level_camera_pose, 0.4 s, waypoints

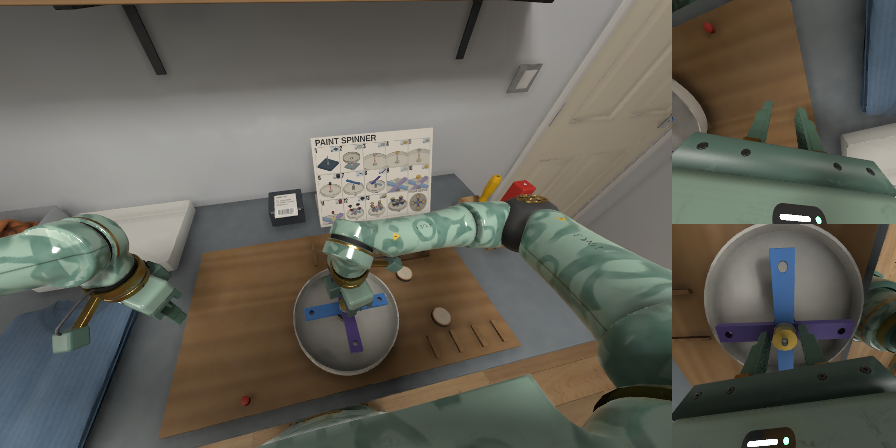R 25 486 214, 0 100 -1, 39 -1 -92, 40. L -320 433 167, 0 100 0, -95 0 32, 32. Base. Head -12 47. Camera 602, 0 73 68, 100 0 0
R506622304500600499539499408040 L420608292500600500405500532032 B500500500 E500500

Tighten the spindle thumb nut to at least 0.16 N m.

R506621304500600500564499423040
